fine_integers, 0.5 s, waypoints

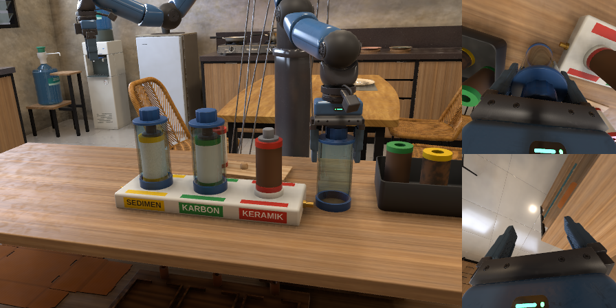R 620 -150 293, 0 0 -100, 0 100 0, 94. L 215 739 117, 0 1 -100, 85 -52 0, 78. Base. Camera 732 1419 409, -35 -88 -32, -92 39 -4
62025,-15034,29348,0,-31412,-8,9400,21487,73861,11664,-27338,-15360,-10,7848,0,0,0

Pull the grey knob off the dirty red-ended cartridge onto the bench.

62047,-14952,29367,0,-31412,0,9400,21427,73815,11659,-27350,-15375,-38,9400,5,13,2
